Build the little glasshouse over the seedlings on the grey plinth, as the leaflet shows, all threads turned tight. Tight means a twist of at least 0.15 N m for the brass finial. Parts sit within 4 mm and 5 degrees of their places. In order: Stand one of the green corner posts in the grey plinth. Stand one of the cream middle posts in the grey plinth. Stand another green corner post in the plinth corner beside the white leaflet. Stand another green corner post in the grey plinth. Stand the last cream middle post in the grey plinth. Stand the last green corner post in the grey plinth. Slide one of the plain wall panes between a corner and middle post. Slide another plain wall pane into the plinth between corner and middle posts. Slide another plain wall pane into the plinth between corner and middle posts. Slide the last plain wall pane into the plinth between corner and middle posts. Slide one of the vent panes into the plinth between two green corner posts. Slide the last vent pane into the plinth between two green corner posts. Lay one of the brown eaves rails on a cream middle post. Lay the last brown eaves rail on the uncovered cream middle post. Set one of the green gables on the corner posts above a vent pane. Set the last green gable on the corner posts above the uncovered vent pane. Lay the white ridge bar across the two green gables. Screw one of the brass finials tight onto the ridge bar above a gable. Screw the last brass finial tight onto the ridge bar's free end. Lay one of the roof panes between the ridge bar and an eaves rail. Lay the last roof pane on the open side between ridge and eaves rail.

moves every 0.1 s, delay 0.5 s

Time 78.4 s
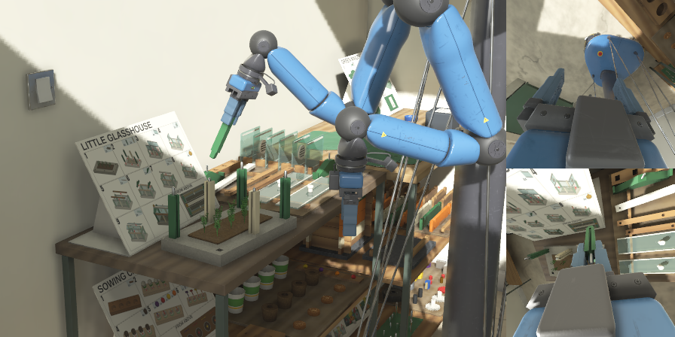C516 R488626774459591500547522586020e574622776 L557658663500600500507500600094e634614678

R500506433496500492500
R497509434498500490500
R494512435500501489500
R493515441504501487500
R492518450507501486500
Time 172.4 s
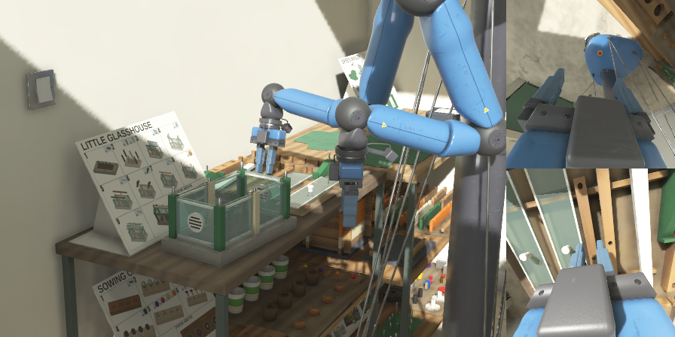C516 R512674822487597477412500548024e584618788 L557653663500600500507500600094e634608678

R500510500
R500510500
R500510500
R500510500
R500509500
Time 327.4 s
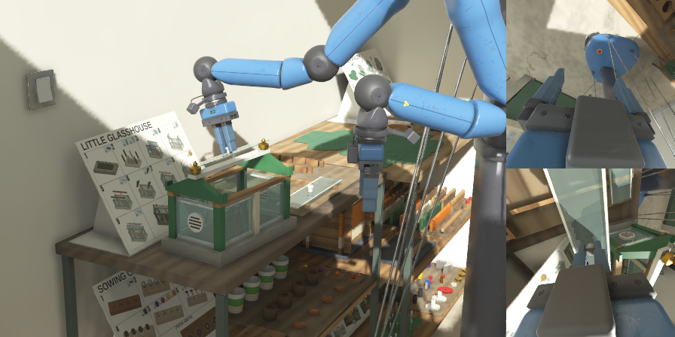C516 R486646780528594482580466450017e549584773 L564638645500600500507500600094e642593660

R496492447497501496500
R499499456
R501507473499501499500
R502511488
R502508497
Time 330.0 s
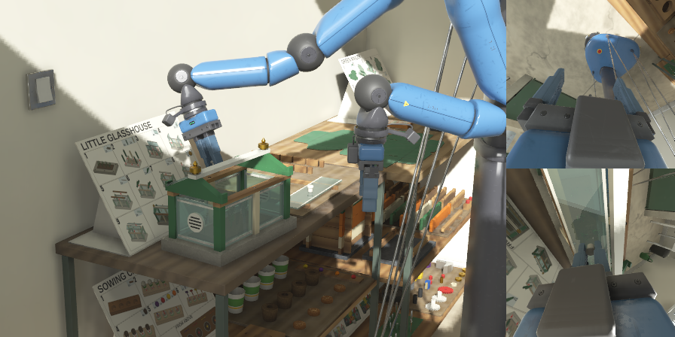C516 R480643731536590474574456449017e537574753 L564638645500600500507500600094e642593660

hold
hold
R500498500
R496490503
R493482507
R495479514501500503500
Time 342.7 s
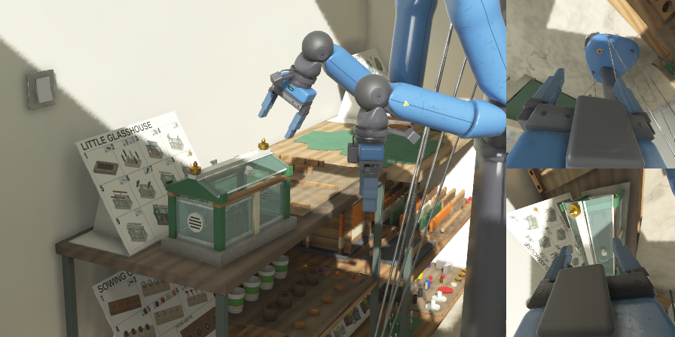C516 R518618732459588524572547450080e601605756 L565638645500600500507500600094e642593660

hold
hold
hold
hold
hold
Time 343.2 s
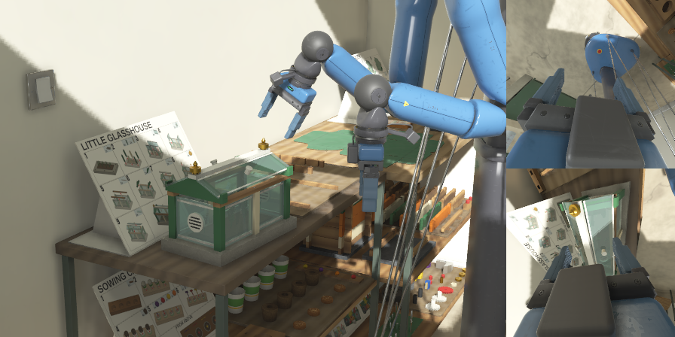C516 R518618732459588524572547450080e601605756 L564638645500600500507500600094e642593660

hold
hold
hold
hold
hold
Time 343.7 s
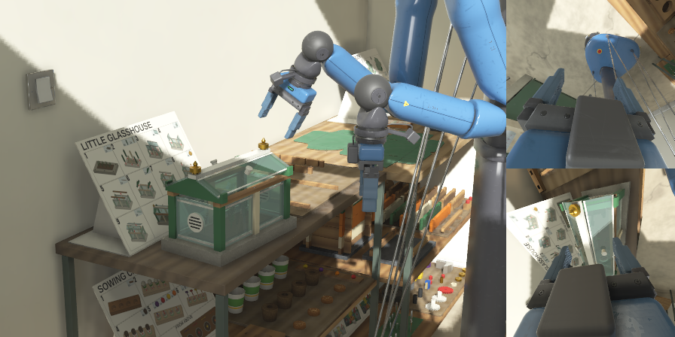C516 R518618732459588524572547450080e601605756 L564638645500600500507500600094e642593660

done
